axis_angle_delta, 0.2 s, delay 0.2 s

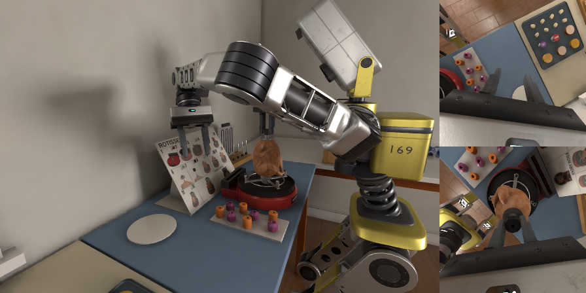R 328 -32 288, 0 -1 -100, 92 -38 0, 31. L 394 344 289, -32 25 -91, 62 78 0, 48. Base. Camera 63 768 435, 51 -83 -24, -86 -51 -3

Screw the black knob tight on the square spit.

right position: 0.0 -0.1 0.0; rotation: 0.03 -0.01 -1.00 4.0; gripper: 0.0
base: 0.0 0.0 0.0
